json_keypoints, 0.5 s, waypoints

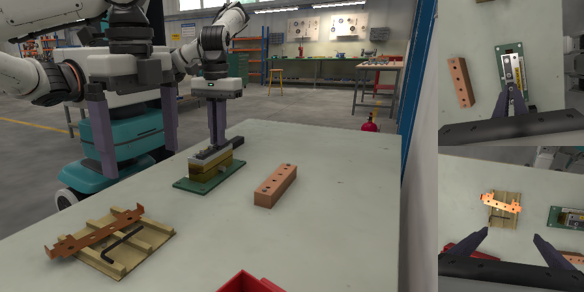R 462 -309 966, 0 0 -100, 0 100 0, 128. L 412 -1 899, 0 -1 -100, -100 -2 0, 11. Base. Camera 819 -623 1137, -52 79 -33, 84 54 -3
{"right": {"points": [462.0, -308.6, 1085.9, 461.9, -382.7, 965.9, 461.8, -234.7, 965.8]}, "left": {"points": [411.4, -0.8, 1018.5, 396.2, -1.7, 898.5, 427.3, -1.1, 898.6]}, "base": [0.0, 0.0, 0.000]}

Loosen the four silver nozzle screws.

{"right": {"points": [462.0, -308.7, 1085.9, 461.9, -382.7, 965.9, 461.8, -234.7, 965.9]}, "left": {"points": [411.4, -1.7, 1018.1, 388.9, -2.9, 898.0, 434.6, -1.9, 898.2]}, "base": [-0.3, 0.0, 0.000]}
